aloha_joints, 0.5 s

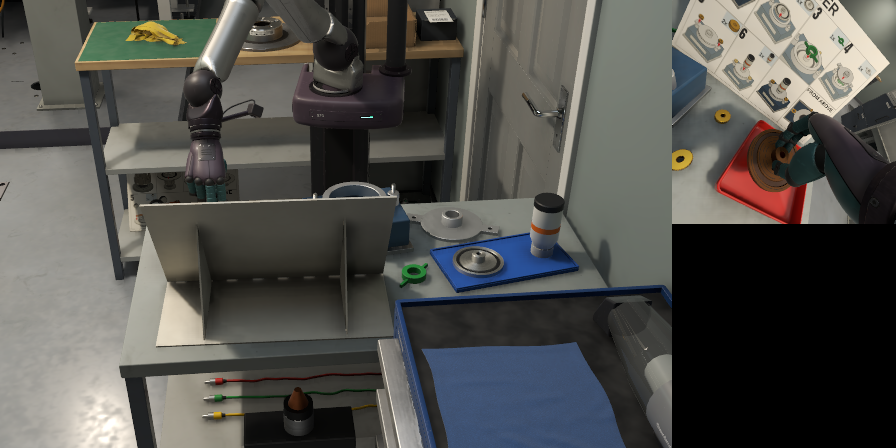R joints 37 46 22 72 9 33 -42, 682 -186 98, 0 0 -100, 98 18 0, 17, tips 15 30 124, 24 62 125, 6 63 125, -10 42 56, -22 41 51. Torso joints 645. Base. Camera 2093 168 958, -84 -7 -53, -8 100 0
[0.638, 0.801, 0.388, 1.261, 0.155, 0.583, -0.728, 0.18, 0.015, 0.030, 0.124, 0.024, 0.062, 0.125, 0.006, 0.063, 0.125, -0.010, 0.042, 0.056, -0.022, 0.041, 0.051, 0.645, 0.000, 0.000, 0.000]

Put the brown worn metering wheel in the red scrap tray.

[0.673, 0.880, 0.395, 1.190, 0.155, 0.590, -0.776, 0.02, 0.017, 0.051, 0.117, 0.022, 0.051, 0.121, 0.006, 0.053, 0.121, -0.010, 0.042, 0.056, -0.021, 0.041, 0.052, 0.645, 0.000, 0.000, 0.001]
